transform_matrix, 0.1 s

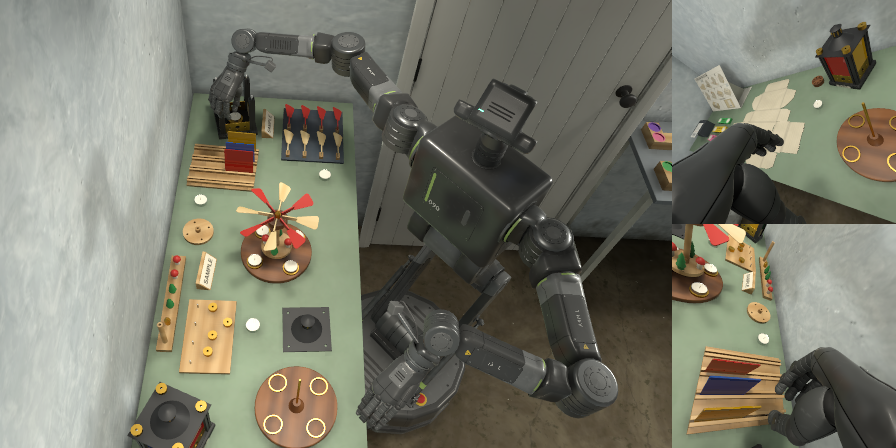R 179 -743 189, -2 -2 -100, 96 28 -3, 20, tips 15 30 124, 21 64 126, 4 65 125, -13 65 122, -27 67 109. L 484 203 287, 0 0 -100, -100 0 0, 96, tips 15 12 123, 21 -106 124, 4 -106 125, -13 -107 122, -28 -104 102. Base. Camera 939 374 1521, -45 -37 -81, -74 67 10
right matrix: -0.279 0.960 -0.022 0.179 0.960 0.278 -0.017 -0.743 -0.010 -0.026 -1.000 0.189; gripper: 0.020; thumb: 0.015 0.030 0.124; index: 0.021 0.064 0.126; middle: 0.004 0.065 0.125; ring: -0.013 0.065 0.122; little: -0.027 0.067 0.109
left matrix: 0.000 -1.000 -0.001 0.484 -1.000 0.000 0.001 0.203 -0.001 0.001 -1.000 0.287; gripper: 0.096; thumb: 0.015 0.012 0.123; index: 0.021 -0.106 0.124; middle: 0.004 -0.106 0.125; ring: -0.013 -0.107 0.122; little: -0.028 -0.104 0.102
base: 0.000 0.000 0.000

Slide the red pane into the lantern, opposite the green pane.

right matrix: -0.442 0.897 -0.033 0.190 0.897 0.441 -0.027 -0.712 -0.010 -0.042 -0.999 0.182; thumb: 0.015 0.030 0.125; ring: -0.012 0.065 0.122; little: -0.028 0.067 0.109
left matrix: 0.000 -1.000 -0.001 0.483 -1.000 0.000 0.001 0.203 -0.001 0.001 -1.000 0.287
